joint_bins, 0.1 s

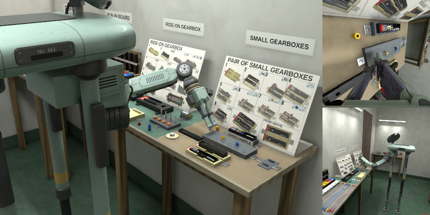R joints -69 77 78 105 63 82 -28, 686 -8 57, -4 -68 -73, -11 -73 68, 1. Torso joints 610. Base. Camera -261 -836 628, 59 71 -37, 77 -64 -1

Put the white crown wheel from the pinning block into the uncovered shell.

130 134 125 138 133 131 137 0 128 128 128 128
